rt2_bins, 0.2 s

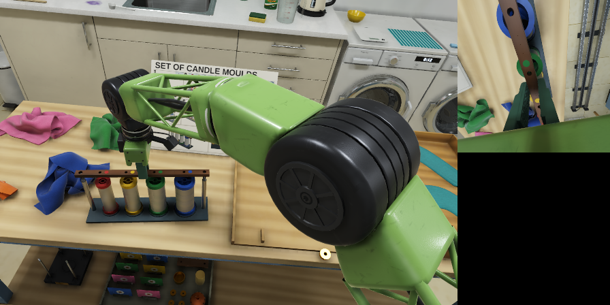R 1035 250 153, -1 0 -100, -90 43 1, 17. Base. Camera 475 374 760, 60 -41 -68, -50 -86 8

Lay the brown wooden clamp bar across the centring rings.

0 128 128 125 128 128 128 236 128 128 128
